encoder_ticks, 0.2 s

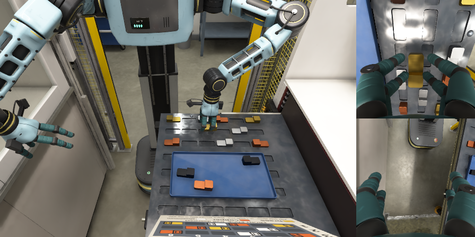R joints 109 -11 136 72 52 80 45, 490 -325 235, -27 22 -94, -2 97 23, 112, tips 19 -66 131, 19 66 131, -19 66 131, -19 -66 131. L joints 81 58 -124 126 -121 58 -107, 314 196 90, 1 -5 -100, -100 9 -1, 36, tips 19 27 131, 19 -26 131, -19 -20 130, -19 21 131. Torso joints 812. Base. Camera 910 37 721, -71 5 -70, 8 100 -1
3291,1927,3598,2867,2644,2954,2556,112,19,-66,131,19,66,131,-19,66,131,-19,-66,131,2970,2707,641,3483,671,2709,827,36,19,27,131,19,-26,131,-19,-20,130,-19,21,131,812,0,0,2048

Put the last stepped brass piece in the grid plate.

3290,1927,3598,2865,2644,2954,2557,112,19,-66,131,19,66,131,-19,66,131,-19,-66,131,2913,2694,617,3487,591,2688,879,37,19,27,131,19,-26,132,-19,-7,126,-19,8,126,812,0,0,2048
